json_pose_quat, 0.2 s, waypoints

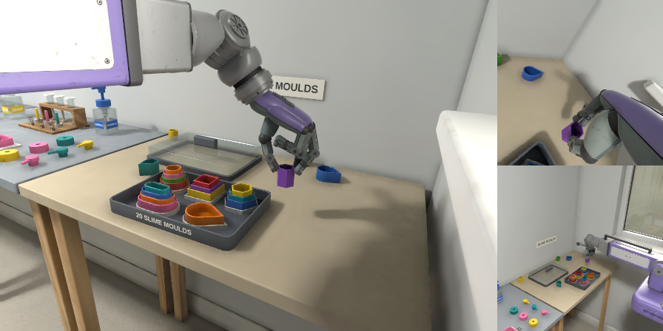R 648 -152 100, 0 -1 -100, 40 -92 1, 25, tips 15 26 122, 24 65 123, 6 67 123, -8 28 69, -17 30 60. Base. Camera 182 -326 293, 82 44 -37, 49 -87 3
{"arm": {"position": [0.648, -0.152, 0.100], "rotation": [0.007, 0.979, 0.202, 0.000], "gripper": 0.025, "thumb": [0.015, 0.026, 0.122], "index": [0.024, 0.065, 0.123], "middle": [0.006, 0.067, 0.123], "ring": [-0.008, 0.028, 0.069], "little": [-0.017, 0.030, 0.060]}, "base": [0.000, 0.000, 0.000]}

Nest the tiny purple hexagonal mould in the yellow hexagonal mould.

{"arm": {"position": [0.633, -0.096, 0.096], "rotation": [0.002, 0.960, 0.278, 0.000], "gripper": 0.010, "thumb": [0.016, 0.034, 0.120], "index": [0.023, 0.060, 0.122], "middle": [0.006, 0.064, 0.122], "ring": [-0.008, 0.028, 0.067], "little": [-0.016, 0.031, 0.061]}}
